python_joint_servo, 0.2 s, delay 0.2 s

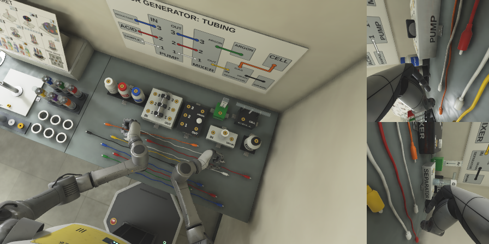R joints 4 17 -42 83 -48 -81 35, 506 -308 49, 0 -82 -57, 100 1 -1, 10, tips 15 32 134, 17 69 135, 7 47 80, -11 43 72. L joints 9 9 -49 77 -49 -89 38, 506 215 50, -2 82 -57, -100 -2 0, 9, tips 16 -32 134, 17 -68 135, 7 -47 80, -11 -43 71. Torso joints 921. Base. Camera 372 -164 1231, 22 8 -97, 35 -94 0
right.servo_j([0.069, 0.299, -0.739, 1.452, -0.844, -1.406, 0.608])
right.gripper.move(0.010)
right.move_thumb(0.015, 0.032, 0.134)
right.move_index(0.017, 0.069, 0.135)
right.move_middle(0.007, 0.047, 0.080)
right.move_ring(-0.011, 0.043, 0.072)
left.servo_j([0.159, 0.160, -0.861, 1.344, -0.854, -1.561, 0.667])
left.gripper.move(0.009)
left.move_thumb(0.016, -0.032, 0.134)
left.move_index(0.017, -0.068, 0.135)
left.move_middle(0.007, -0.047, 0.080)
left.move_ring(-0.011, -0.043, 0.071)
torso.move(0.921)
base.move(0.000, 0.000, 0.000)

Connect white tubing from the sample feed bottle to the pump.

right.servo_j([0.080, 0.283, -0.748, 1.359, -0.858, -1.365, 0.671])
right.gripper.move(0.011)
right.move_thumb(0.015, 0.031, 0.135)
right.move_index(0.016, 0.070, 0.135)
right.move_middle(0.007, 0.047, 0.081)
left.servo_j([0.171, 0.141, -0.868, 1.240, -0.857, -1.514, 0.736])
left.move_thumb(0.015, -0.032, 0.134)
left.move_index(0.016, -0.068, 0.135)
left.move_middle(0.006, -0.047, 0.080)
